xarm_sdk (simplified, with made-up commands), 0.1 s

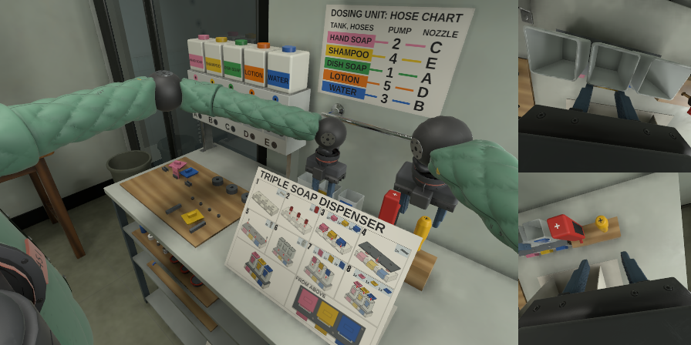R 766 -371 259, 33 1 -94, 1 -100 -1, 57. L 846 -87 132, 2 0 -100, 0 -100 0, 39. Base. Camera 163 -458 669, 62 58 -52, 68 -73 0
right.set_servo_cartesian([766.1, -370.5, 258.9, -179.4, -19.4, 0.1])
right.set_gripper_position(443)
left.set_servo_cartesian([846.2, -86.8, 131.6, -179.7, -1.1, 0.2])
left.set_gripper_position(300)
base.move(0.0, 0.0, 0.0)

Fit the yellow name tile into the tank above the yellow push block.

right.set_servo_cartesian([766.0, -370.6, 259.0, -179.4, -19.4, 0.1])
left.set_servo_cartesian([846.9, -86.6, 128.5, -179.8, -0.9, 0.2])
left.set_gripper_position(1)
